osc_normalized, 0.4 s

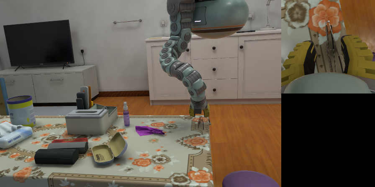R 278 147 59, -44 -38 -82, -65 76 -1, 41. Camera 1170 1062 487, -51 -83 -24, -84 54 -7

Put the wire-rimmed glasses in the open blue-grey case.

[-0.052, -0.054, -0.196, 0.000, 0.000, 0.000, 0.09]
